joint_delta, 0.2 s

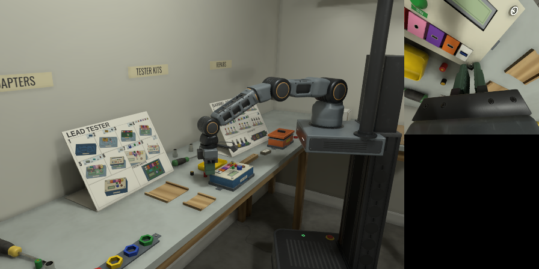R joints -34 79 39 1 64 17, 577 347 60, -3 -1 -100, -29 96 0, 13. Torso joints 584. Base. Camera 429 1469 540, 15 -95 -28, -99 -16 -1

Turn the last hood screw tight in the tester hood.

R493500500502500216500 B500500500
